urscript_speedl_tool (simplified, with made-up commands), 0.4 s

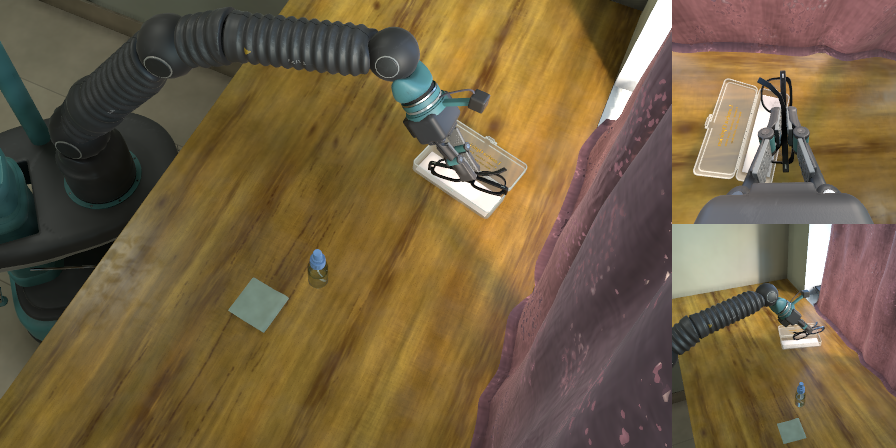R 225 1005 668, 56 73 -39, -45 -13 -88, 6. Camera 1098, 1 87 49, 100 -1 0

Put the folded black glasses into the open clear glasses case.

speedl(in_tool([-0.043, -0.039, -0.001, -0.10, -0.30, 0.53]), a=5)
rq_move(243)
